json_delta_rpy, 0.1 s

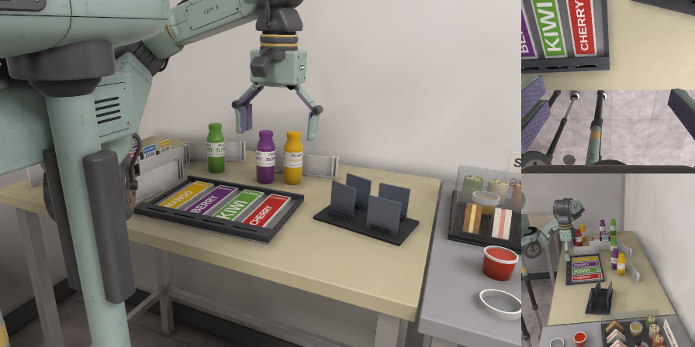R 475 -194 1056, 0 0 -100, 0 -100 0, 120. Base. Camera -177 -479 1241, 84 41 -34, 44 -90 1

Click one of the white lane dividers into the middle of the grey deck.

{"arm": {"position": {"x": 3.0, "y": 12.8, "z": -3.5}, "grip": 0.67}}
